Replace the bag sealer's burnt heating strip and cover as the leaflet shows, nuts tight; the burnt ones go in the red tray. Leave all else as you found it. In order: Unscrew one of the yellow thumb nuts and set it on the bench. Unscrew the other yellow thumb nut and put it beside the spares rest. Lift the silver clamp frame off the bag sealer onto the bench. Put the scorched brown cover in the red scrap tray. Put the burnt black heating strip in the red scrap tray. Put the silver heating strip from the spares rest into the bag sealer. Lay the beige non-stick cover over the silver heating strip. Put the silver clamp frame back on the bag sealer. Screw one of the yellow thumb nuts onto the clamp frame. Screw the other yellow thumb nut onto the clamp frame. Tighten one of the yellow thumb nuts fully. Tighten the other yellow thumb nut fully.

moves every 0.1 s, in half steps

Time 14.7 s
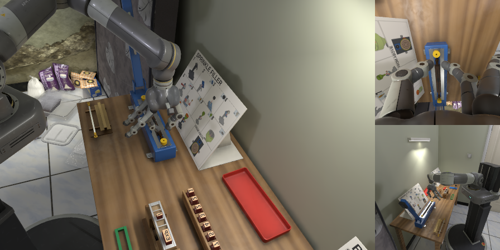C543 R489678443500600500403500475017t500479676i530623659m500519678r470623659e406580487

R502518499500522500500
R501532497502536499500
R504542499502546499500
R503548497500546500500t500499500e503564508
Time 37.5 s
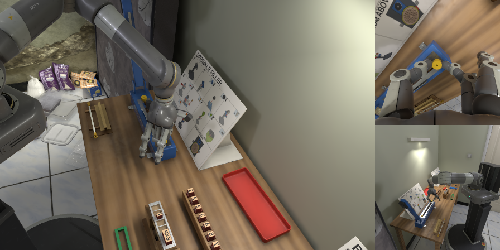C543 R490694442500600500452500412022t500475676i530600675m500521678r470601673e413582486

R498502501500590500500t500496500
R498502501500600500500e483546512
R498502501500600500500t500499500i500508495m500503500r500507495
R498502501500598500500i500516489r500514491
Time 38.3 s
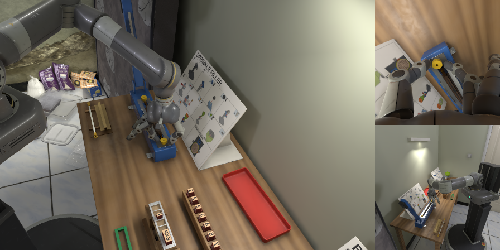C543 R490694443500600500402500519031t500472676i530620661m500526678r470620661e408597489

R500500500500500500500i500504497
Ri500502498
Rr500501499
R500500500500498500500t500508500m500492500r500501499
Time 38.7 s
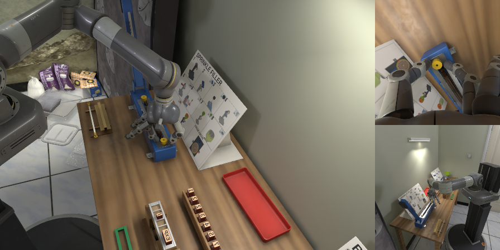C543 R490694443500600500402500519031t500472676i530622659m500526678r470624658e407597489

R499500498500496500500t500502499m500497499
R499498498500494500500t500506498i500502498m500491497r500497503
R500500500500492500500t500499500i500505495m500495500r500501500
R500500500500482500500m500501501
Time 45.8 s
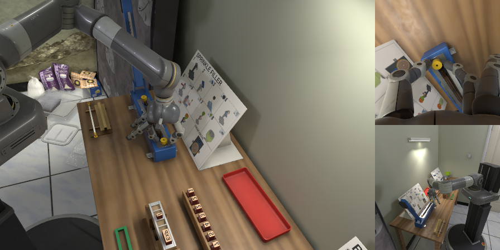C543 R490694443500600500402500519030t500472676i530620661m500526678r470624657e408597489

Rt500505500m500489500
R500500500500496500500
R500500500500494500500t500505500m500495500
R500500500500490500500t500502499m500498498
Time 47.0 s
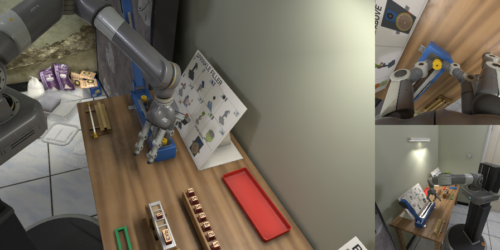C543 R490694442500600500448500414019t500477675i530609670m500519677r470609669e412583486

R500498500500436500500i500495503r500492505
R500494500500470500500r500492505
R500494500i500497502r500492504
R500494500i500497501r500495502
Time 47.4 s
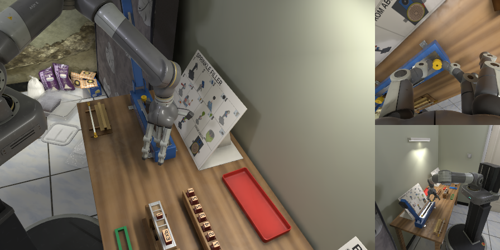C543 R490693442500600500468500405019t500477675i530605672m500519677r470599674e414579484

R500494500e493506505
Rr500496501e495506504
Ri500496502
Ri500495503
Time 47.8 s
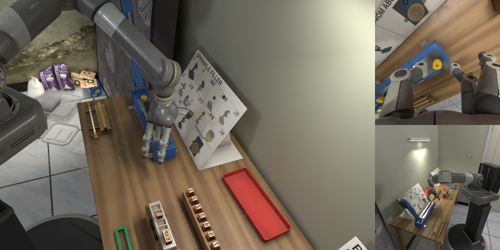C543 R490692442500600500467500406019t500477675i530601674m500519677r470595676e413579485

hold
hold
R500482500
R503468497500502500500
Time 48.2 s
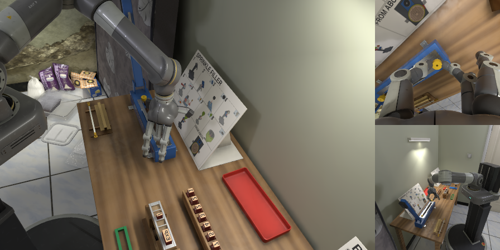C543 R491690442500600500467500406019t500477675i530597676m500519677r470594676e413578485

R520466480500514500500
R539480460500530500500
R557512445500540500500
R560546442500542500500
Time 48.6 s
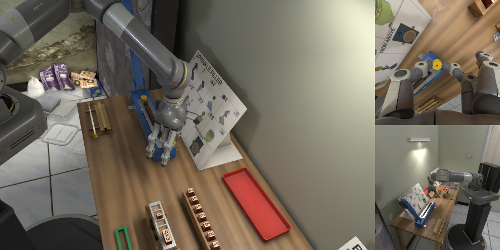C543 R500689433500600500446500416018t500477675i530597676m500519677r470594676e421579482

R541576460500530500500
R517592483499514498500e532576495
R503582497e511564502
R500562500e508546499
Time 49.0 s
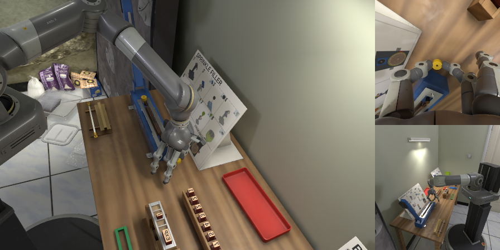C543 R504707429500600499437499422018t500477675i530597676m500519677r470594676e430594479

R499544498e506532498
R497528499e501522502
R499512503502500499500e498510501
Re502504499
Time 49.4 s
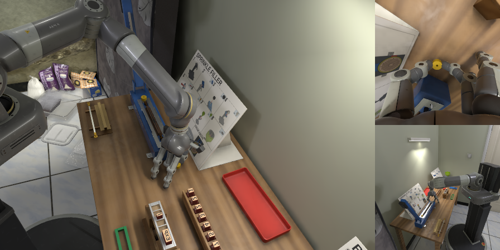C543 R504712429500600500437500422018t500477675i530597676m500519677r470594676e431599479

hold
hold
hold
hold
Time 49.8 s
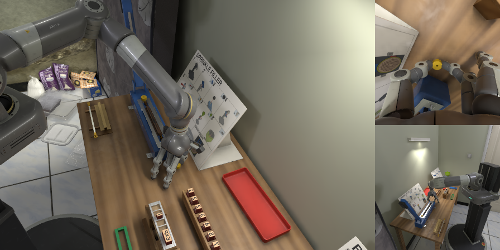C543 R504712429500600500437500422018t500477675i530597676m500519677r470594676e431599479

Rt500506498m500490497
Rt500500499m500499500
Rt500498500m500501500
Rt500497500m500503500
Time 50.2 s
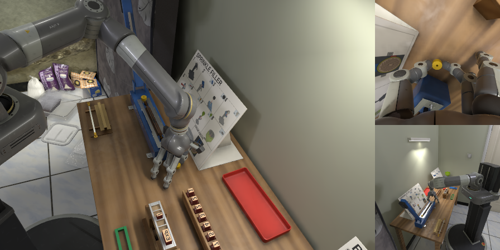C543 R504712429500600500437500422022t500475675i530597676m500521678r470594676e431599479

Rt500496500m500503499
Rt500495500i500508496m500506500r500509496
Ri500515491r500516492
R500498500t500498501i500520487r500521488
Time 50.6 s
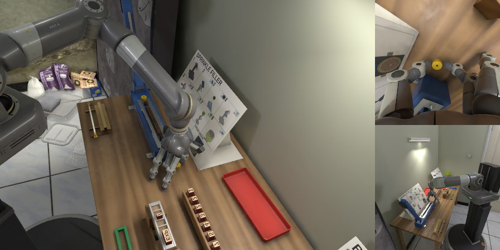C543 R504712429500600500437500422032t500471675i530606671m500526678r470605671e431599479

Ri500517488r500519487
R500496500i500513490r500514490
R500488500i500509493m500501500r500510492
R500474500i500506495
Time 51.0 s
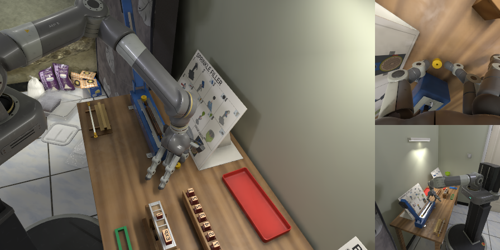C543 R504710429500600500437500422033t500470676i530622659m500527678r470622659e431598479

R500454500
R500432500
R499412503500502500500r500501499
R495398508e474436503
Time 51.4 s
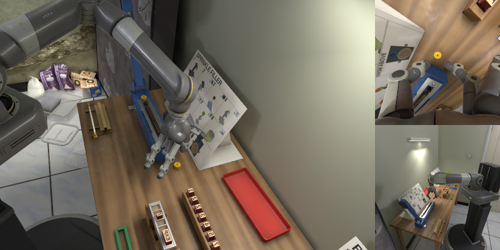C543 R503694429501600500437501423033t500471676i530625657m500527678r470624657e428587479

R483410530498508501500
R467440563499520503500
R456470590499526503500
R451490601500528500500
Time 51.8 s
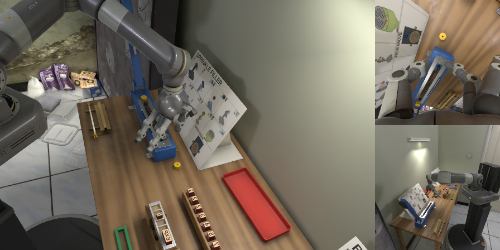C543 R496682444501600500426500433033t500471676i530625657m500527678r470625657e414580484

R449500599500530500500
R449502599501530502500
R451502601501530502500e420530520
R451502601500530500500
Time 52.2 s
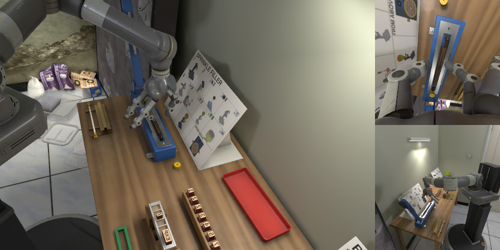C543 R485682466500600499412500453033t500471676i530625657m500527678r470625657e395585491

R449502599500528500500
R447500600503528501500
R451500599503530501500
R451500599501530502500
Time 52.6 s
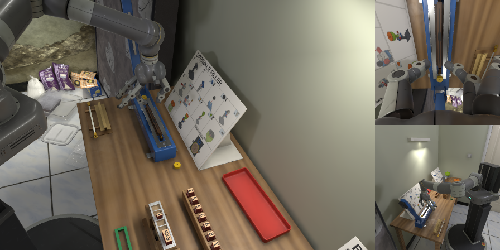C543 R474682489500600500403500474033t500471676i530625657m500527678r470625657e379591492

R451504599500528500500e449532499
R452508596500528500500e453538498
R461524576502522499500
R480548539503512501500
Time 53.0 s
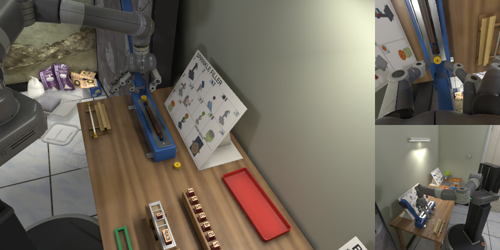C543 R465686507501600499400500493033t500471676i530625657m500527678r470625657e369599492

R496556512
R502544499
R499526498
R499512498
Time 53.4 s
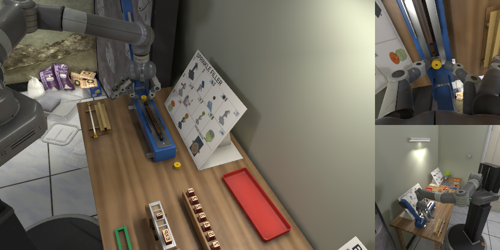C543 R465695508500600500400500493033t500471676i530625657m500527678r470625657e370605492

hold
R502500499
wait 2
R500500500
Rt500509500m500493501
R500500500499498498500t500512500m500489501
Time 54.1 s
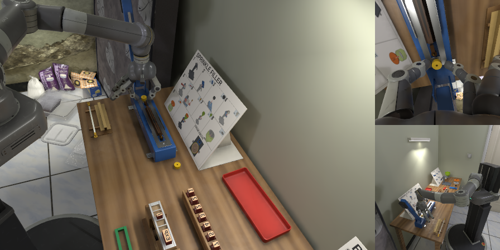C543 R465695508500600500400500493032t500472676i530625657m500527678r470625657e370605492

R502500499499496498500m500489500
R500500500500494500500t500507497i500499501m500490496r500498502
Rt500516492i500496504m500476488r500494505
R499500498500496500500t500526486i500492507m500462478r500493506
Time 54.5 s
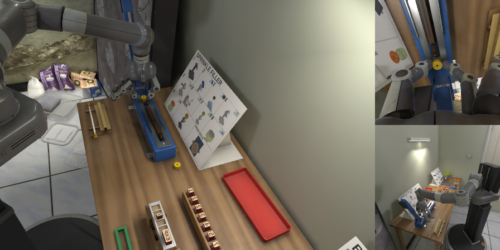C543 R465695508500600500401500490019t500477676i530624658m500519678r470623658e370605492

R500500500500492500500t500528486i500491507m500461477r500492506
R500498500500486500500t500528486i500492506m500461477r500492506
R499496498500478500500i500492506r500492506e500496500
R499498498500470500500i500492505r500492505
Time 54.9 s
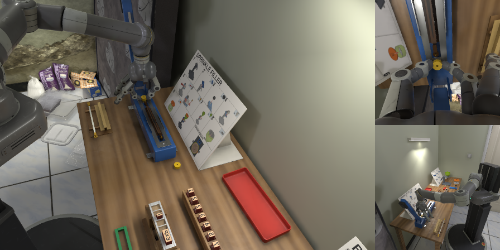C543 R465695508500600500402500479017t500478675i530614666m500519677r470613666e370605492

R499498498500460500500i500492505r500492505
R499496498500448500500i500493505r500492505
R499498498500432500500i500492505r500492505
R499498498500418500500i500494503r500492505e506468500
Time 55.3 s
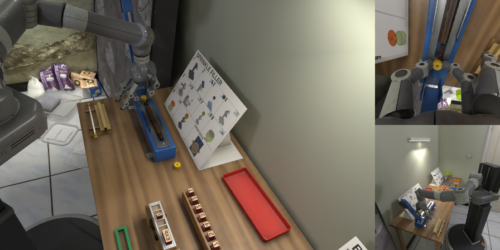C543 R465695508500600500418500443017t500478675i530605672m500519677r470604672e371600493

R499496498500414500500i500500499r500492504
R501496497500416500500i500500499r500494503
R501498497500436500500i500496502
R499498498500470500500i500493503r500497501
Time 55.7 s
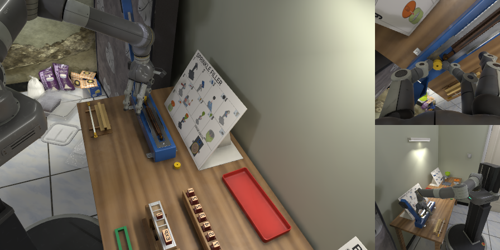C543 R466695508500600500464500407017t500478675i530602673m500519677r470597676e374592492

hold
Ri500496502
hold
Rt500514494m500479491
R499496496t500501500i500501499m500499500
R499496496500524500500t500499500i500501499m500501500e487514500
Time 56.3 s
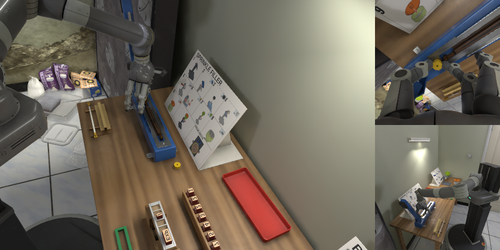C543 R465695508500600500467500406018t500477675i530595676m500519677r470594676e374592492

R499496498500566500500t500498500m500503500
R500498500500594500500t500498499m500504499
R500500500500604500500t500498499m500503500
R501500497500594500500t500498499
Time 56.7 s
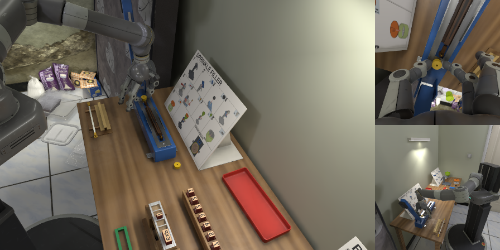C543 R465695508500600500418500443025t500474675i530596675m500523677r470594676e371599493

R504498488500554500500
R501500480500516500500t500499500i500511495m500502500r500512494e494512500
R486498478t500499501i500519489r500520489e480508497
R467500484t500499501i500520488m500502501r500520489e466502495
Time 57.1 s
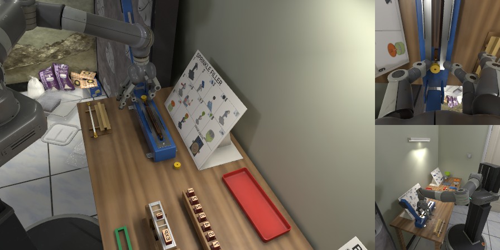C543 R465694504500600500407500465029t500472675i530605671m500525677r470604672e369602492

R471500502i500515489m500502501r500517488e475498496
R478502516i500509493
R480504526t500509498i500505496
R479504531t500512498
